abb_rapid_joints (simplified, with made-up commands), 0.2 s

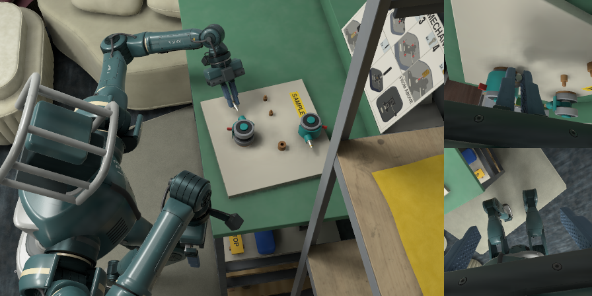R joints 144 31 -103 101 -42 97 -112, 337 -99 291, 0 0 -100, 0 -100 0, 110. L joints 131 108 -119 107 -66 82 -56, 356 436 69, 33 -53 -78, 85 53 0, 9. Torso joints 250. Base. Camera 470 -532 1337, -9 53 -84, 99 11 -3
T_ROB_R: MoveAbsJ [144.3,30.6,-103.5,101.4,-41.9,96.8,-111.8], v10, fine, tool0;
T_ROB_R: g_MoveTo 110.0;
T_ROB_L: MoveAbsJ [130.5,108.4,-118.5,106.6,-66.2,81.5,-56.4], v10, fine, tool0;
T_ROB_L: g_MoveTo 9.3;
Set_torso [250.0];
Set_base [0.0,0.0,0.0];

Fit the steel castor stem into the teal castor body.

T_ROB_R: MoveAbsJ [144.3,30.6,-103.5,101.5,-42.0,96.8,-111.8], v10, fine, tool0;
T_ROB_L: MoveAbsJ [129.8,113.2,-120.9,107.8,-64.5,75.7,-58.2], v100, fine, tool0;
T_ROB_L: g_MoveTo 0.2;
Set_base [-0.1,0.0,0.0];
